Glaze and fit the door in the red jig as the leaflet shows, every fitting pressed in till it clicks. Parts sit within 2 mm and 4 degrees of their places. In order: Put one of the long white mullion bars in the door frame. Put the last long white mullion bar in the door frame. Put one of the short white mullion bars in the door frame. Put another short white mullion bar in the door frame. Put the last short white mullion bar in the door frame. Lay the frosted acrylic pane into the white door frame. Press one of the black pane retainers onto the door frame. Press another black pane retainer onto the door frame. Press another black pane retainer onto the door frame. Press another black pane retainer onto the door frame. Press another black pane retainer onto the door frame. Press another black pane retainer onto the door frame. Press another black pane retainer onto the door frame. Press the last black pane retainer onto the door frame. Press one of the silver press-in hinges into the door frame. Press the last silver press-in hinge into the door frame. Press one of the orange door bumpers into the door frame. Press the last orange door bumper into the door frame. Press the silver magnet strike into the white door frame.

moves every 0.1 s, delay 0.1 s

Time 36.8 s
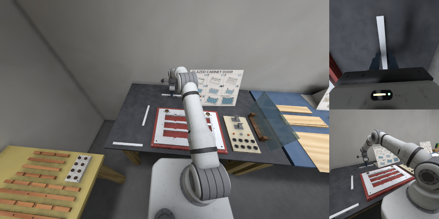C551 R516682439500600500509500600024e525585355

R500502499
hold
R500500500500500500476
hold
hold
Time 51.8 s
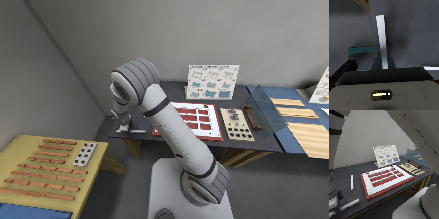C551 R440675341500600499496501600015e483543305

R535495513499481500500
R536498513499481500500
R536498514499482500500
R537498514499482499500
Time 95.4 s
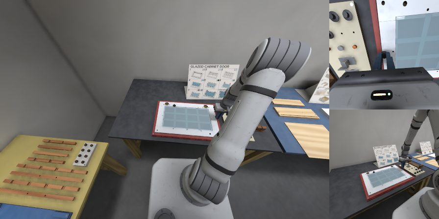C551 R593668367501600500400501509011e566537316

R455501530
R455501530
R454501530
R454501529
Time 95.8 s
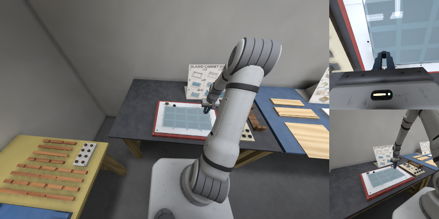C551 R573668379500600500400501509011e556539323

R455501529
R455501529
R456501528
R460501526
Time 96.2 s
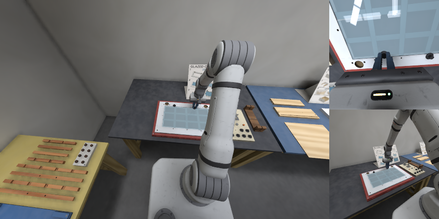C551 R554669391500600500400500509011e546543329

R468503521
R479507514
R489508507
R496505503
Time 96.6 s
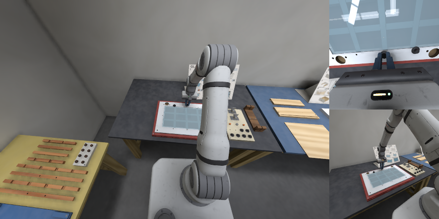C551 R545671398500600500400500509011e541547334

hold
hold
hold
R500499499
R500499498
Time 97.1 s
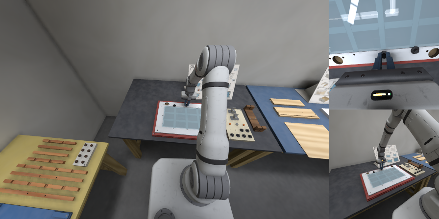C551 R544672398500600500400500509011e541547334

R501501498
R501503499
R500505500
R500506500
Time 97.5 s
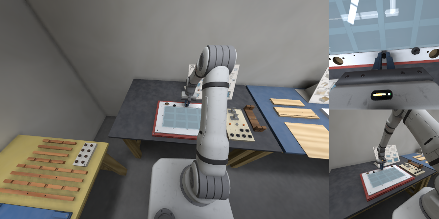C551 R544673398500600500400500509011e541547334

R500506500
R500506500
R500506500
R500507500
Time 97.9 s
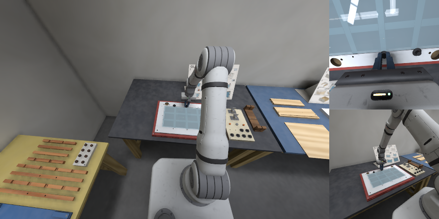C551 R545674398500600500400500509011e541548336

R500509500
R500512500
R500513500
R500500501
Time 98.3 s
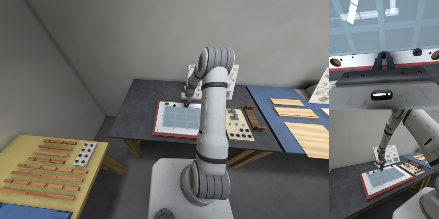C551 R545675399500600501400500509012e541549336

hold
hold
R500498500
hold
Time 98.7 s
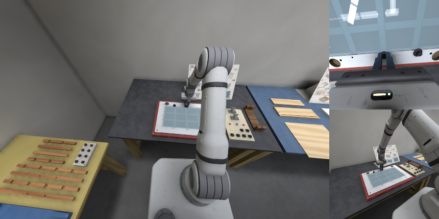C551 R545675398500600500400500509011e541549335

hold
R500497500
hold
hold
R500499500
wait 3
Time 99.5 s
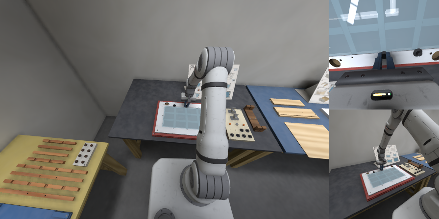C551 R545675398500600500400500509011e541549336

R500500500
hold
hold
hold
R500500500500500500512
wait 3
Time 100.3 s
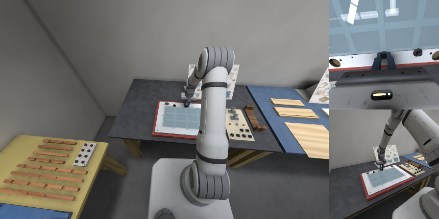C551 R545675398500600500400500509023e541549336

R501497499
R502486498
R508477495
R523482486
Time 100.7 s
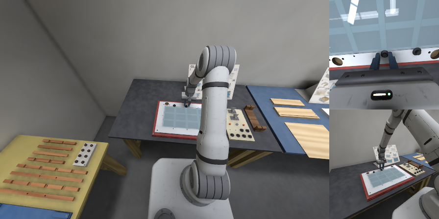C551 R546670397500600500400500509023e542546333

R538493477500500500503
R546500473
R548500471
R549500471
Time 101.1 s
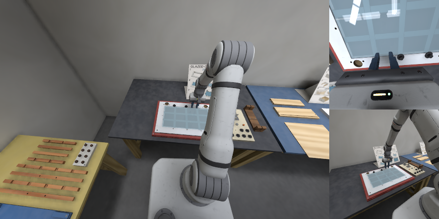C551 R564669387500600500400500509026e551541327

R549500471
R549501471
R549501471
R549500471
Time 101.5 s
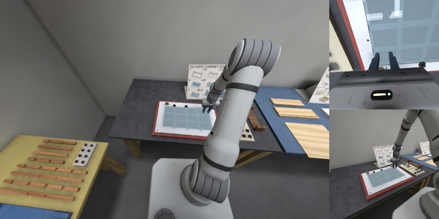C551 R584669375500600500400500509026e562539321

R549501471
R549501471
R549501471
R549501471
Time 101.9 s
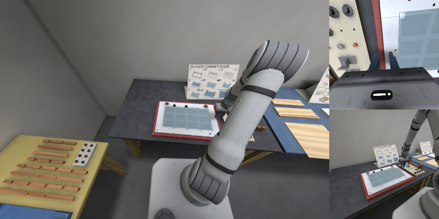C551 R605670362500600500400500509026e573539314

R549501472
R549501472
R548500472
R545500474
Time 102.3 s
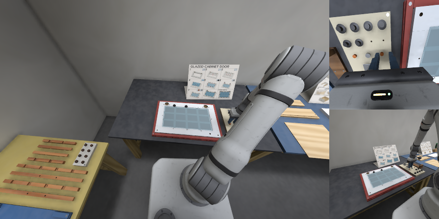C551 R625670350500600500400500509026e584540308

R539501476
R530504482
R519506489
R509504495
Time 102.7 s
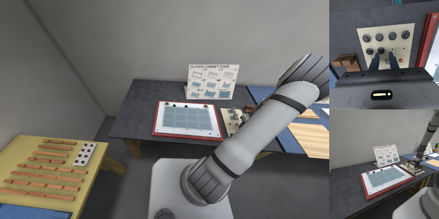C551 R638671343500600500400500509026e591543305

hold
hold
hold
R500508501500500500497
R501516502500500500494
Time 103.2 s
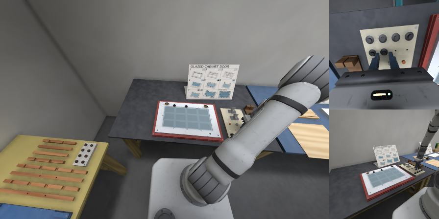C551 R639672342500600500400500509026e592544305

R501516502
R500510501
R500504500
hold
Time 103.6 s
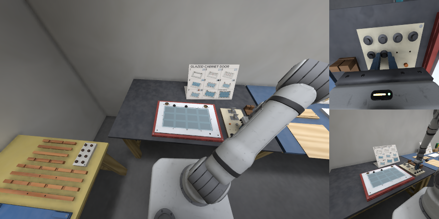C551 R639677343500600500400500509020e594547307

hold
R500500500500500500479
hold
hold
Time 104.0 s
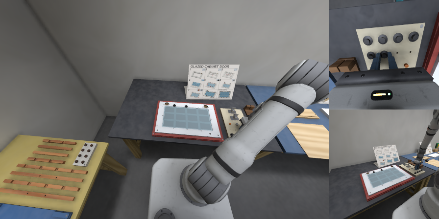C551 R639678343500600500400500509013e594547307

hold
R499498500
R499488500
R497478502
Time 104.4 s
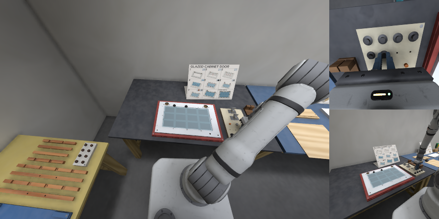C551 R639676343500600500400500509011e593546306

R487476510
R475481519
R465490527
R459496531
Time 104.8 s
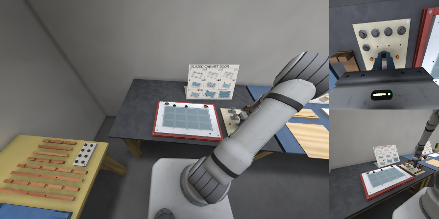C551 R630668350501600500400501509011e585541307

R457500532
R457501532
R458501532
R458500532
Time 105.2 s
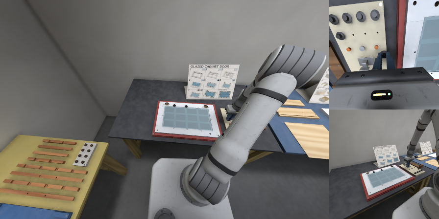C551 R612668363501600500400501509011e576540315

R457500533
R457501533
R458501532
R458501532
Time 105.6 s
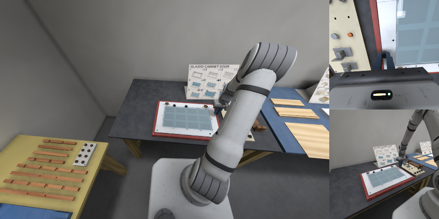C551 R594669377501600500400501509011e567542322

R457500532
R458501532
R461501530
R466501526
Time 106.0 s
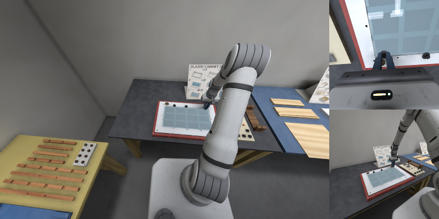C551 R577669390500600500400500509011e558545329

R476505519
R485509511
R493507505
hold
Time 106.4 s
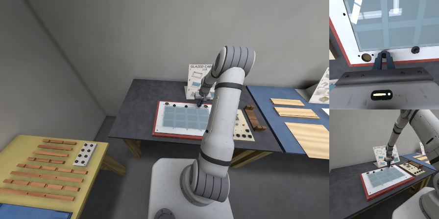C551 R569672396500600500400500509011e554548333

hold
hold
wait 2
R501500500
R501502500
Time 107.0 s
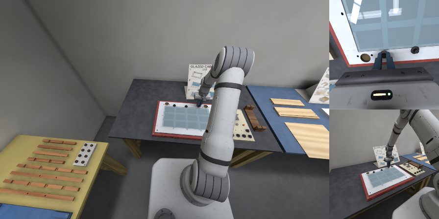C551 R569672396500600500400500509011e554548333

R501505499
R500506499
R500505500
R500505500
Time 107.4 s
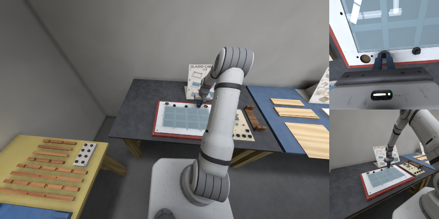C551 R570674396500600500400500509011e555549334

R500506500
R500506500
R500506500
R500508500
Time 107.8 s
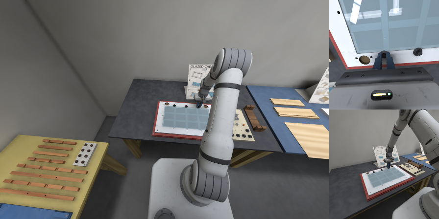C551 R570675396500600500400500509011e555550335

R500511500
R500513500
R500500500
hold
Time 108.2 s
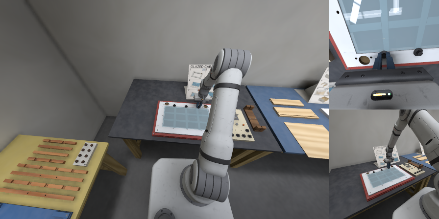C551 R570676397500600501400500509012e555550335

R500499500
hold
hold
hold
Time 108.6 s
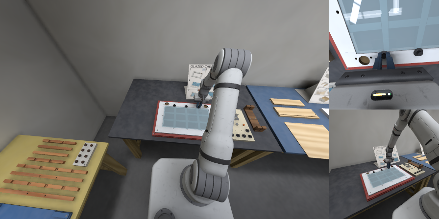C551 R570676396500600500400500509011e555550334

hold
R500498499
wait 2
R500499500
hold
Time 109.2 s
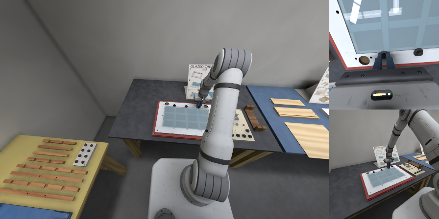C551 R570676396500600500400500509011e555550334

hold
hold
R500500500
hold
hold
hold
R500500500500500500512
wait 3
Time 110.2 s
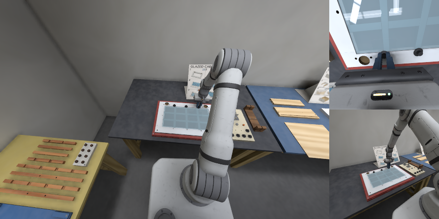C551 R570676396500600500400500509016e555550335

hold
hold
R500497499
R502487498
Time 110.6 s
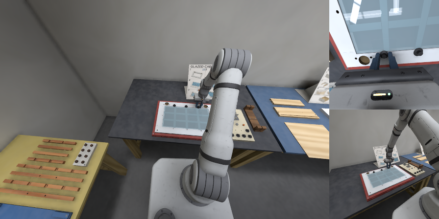C551 R570675396500600500400500509023e555550334

R508478494
R522483485500501500503
R536493475
R544499470
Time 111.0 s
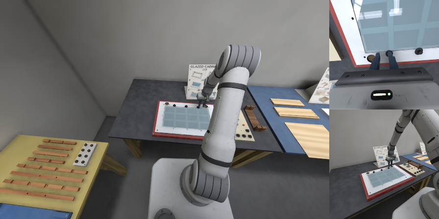C551 R578669390500600500401500510026e559545329

R546500468
R546501468
R546501469
R546501468
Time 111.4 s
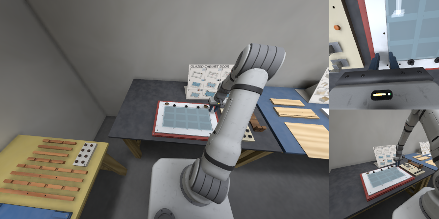C551 R597670377500600500401500510026e569543322

R546501468
R546501468
R546501468
R546501468
